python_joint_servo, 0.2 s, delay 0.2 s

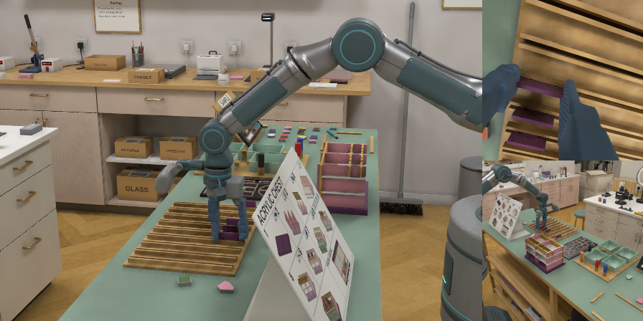R joints -7 56 75 -1 49 90, 698 78 892, 0 -1 -100, 99 12 0, 51. Torso joints 235. Base. Camera 203 1395 1522, 30 -91 -30, -95 -31 -1
arm.servo_j([-0.120, 0.972, 1.306, -0.013, 0.860, 1.576])
arm.gripper.move(0.051)
torso.move(0.235)
base.move(0.000, 0.000, 0.000)

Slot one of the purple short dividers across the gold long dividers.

arm.servo_j([-0.117, 0.926, 1.313, -0.013, 0.901, 1.573])
arm.gripper.move(0.041)
